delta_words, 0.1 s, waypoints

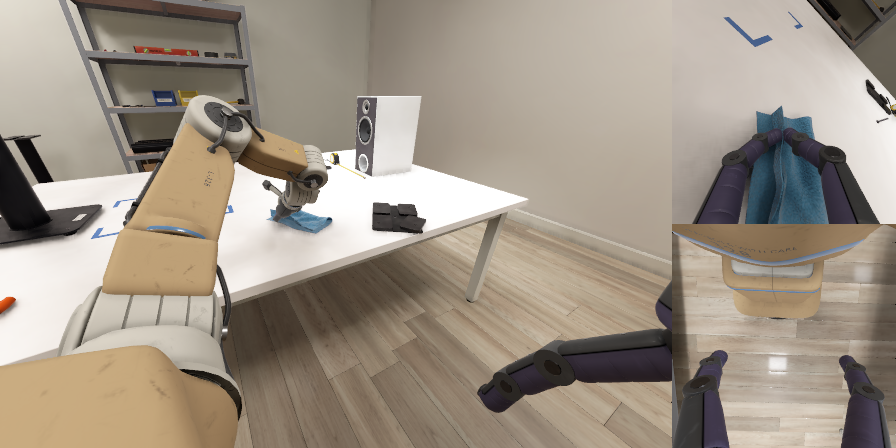R 141 174 28, -15 99 -8, -46 0 89, 126, tips 0 -74 146, 0 74 147. L -181 330 723, -42 57 71, 44 -55 71, 0, tips 0 6 148, 0 -9 148. Camera 361, 0 46 89, 100 0 0

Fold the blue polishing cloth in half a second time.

R right 0 tipright 1 L left 4 near 6 tipaway 8 ccw 7 tipright 13 open 1t500486494i500518492
